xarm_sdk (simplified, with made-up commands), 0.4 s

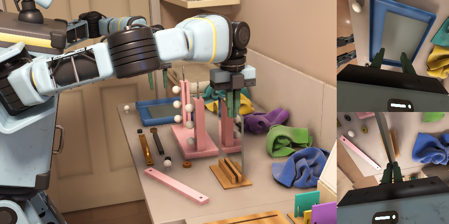R 559 -295 199, 0 -1 -100, 100 -2 0, 6. L 467 306 124, 1 0 -100, 100 -2 1, 45. Base. Camera 186 -1296 586, 18 92 -33, 97 -21 -6
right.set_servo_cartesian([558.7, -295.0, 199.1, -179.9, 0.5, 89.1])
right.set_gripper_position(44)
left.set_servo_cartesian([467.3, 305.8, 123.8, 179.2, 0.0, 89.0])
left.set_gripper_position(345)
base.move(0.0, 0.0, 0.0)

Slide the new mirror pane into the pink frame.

right.set_servo_cartesian([584.8, -218.3, 241.0, -180.1, 0.2, 88.4])
right.set_gripper_position(1)
left.set_servo_cartesian([467.6, 306.5, 122.8, 179.2, 0.1, 89.0])
base.move(0.0, 0.1, 0.0)
